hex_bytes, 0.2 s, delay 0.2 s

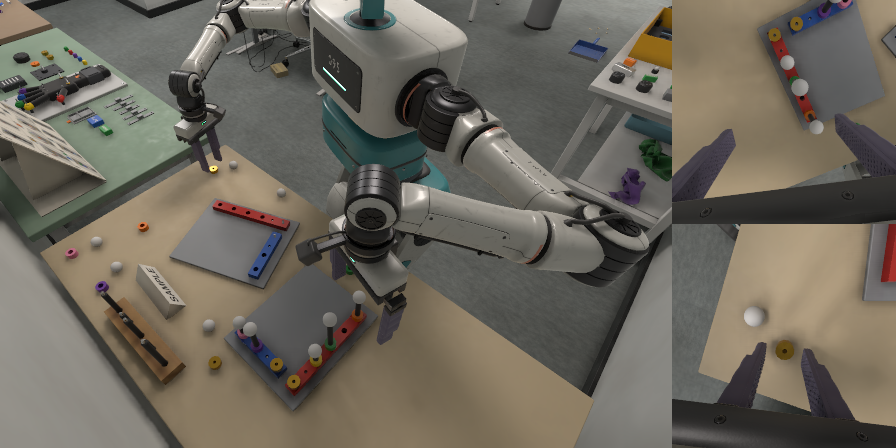R -377 763 869, 1 100 1, -48 1 -88, 45. L 42 576 301, 0 100 0, -52 0 85, 128. Base. Camera 804, 0 77 63, 100 0 0

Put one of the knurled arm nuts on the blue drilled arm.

7FB7FF85E800800800A55800800800800800800000800800800
